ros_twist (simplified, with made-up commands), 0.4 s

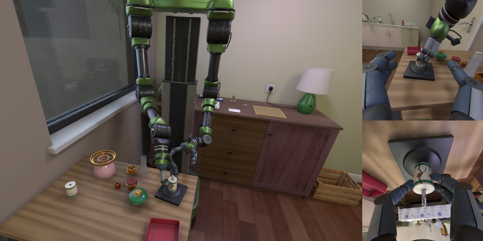R 552 81 830, 9 41 -91, -98 21 0, 32, tips 0 -24 145, 12 25 146, -12 25 146. L 427 106 875, 98 -18 0, -18 -98 0, 105, tips 0 62 146, 12 -61 147, -12 -61 147. Base. Camera 1175 179 1420, -91 -11 -41, -14 99 6

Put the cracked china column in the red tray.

right_twist: {linear: {x: -0.001, y: -0.001, z: 0.010}, angular: {x: 0.03, y: 0.01, z: 0.00}}
right_gripper: {position: 0.017}
right_thumb: {thumb_x: 0.000, thumb_y: 0.000, thumb_z: 0.000}
right_index: {index_x: 0.000, index_y: 0.000, index_z: 0.000}
right_middle: {middle_x: 0.000, middle_y: 0.000, middle_z: 0.000}
left_twist: {linear: {x: 0.000, y: -0.001, z: 0.008}, angular: {x: 0.00, y: 0.00, z: 0.00}}
left_gripper: {position: 0.105}
left_thumb: {thumb_x: 0.000, thumb_y: 0.000, thumb_z: 0.000}
left_index: {index_x: 0.000, index_y: 0.000, index_z: 0.000}
left_middle: {middle_x: 0.000, middle_y: 0.000, middle_z: 0.000}
cmd_vel: {linear: {x: 0.000, y: 0.000}, angular: {z: 0.000}}
